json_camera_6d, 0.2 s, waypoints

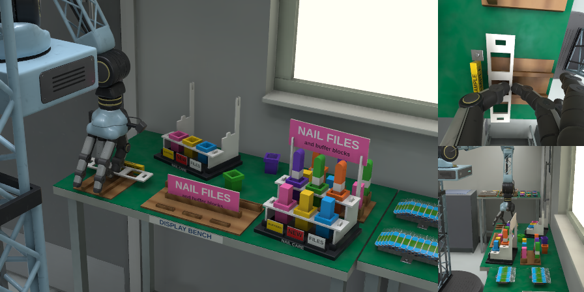R -281 62 1790, -3 92 39, -46 33 -82, 0, tips 0 -14 175, 30 104 172, 0 9 177, -30 106 171. Camera 1605, 2 -91 -41
{"arm": {"position": [-0.281, 0.062, 1.790], "rotation": [0.888, 0.207, -0.411, -0.459, 0.334, -0.823], "gripper": 0.000, "thumb": [0.000, -0.014, 0.175], "index": [0.030, 0.104, 0.172], "middle": [0.000, 0.009, 0.177], "ring": [-0.030, 0.106, 0.171]}}

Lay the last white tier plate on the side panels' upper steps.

{"arm": {"position": [-0.267, 0.034, 1.787], "rotation": [0.876, 0.215, -0.432, -0.482, 0.328, -0.812], "gripper": 0.000, "thumb": [0.000, -0.002, 0.170], "index": [0.030, 0.097, 0.175], "middle": [0.000, -0.010, 0.168], "ring": [-0.030, 0.105, 0.172]}}
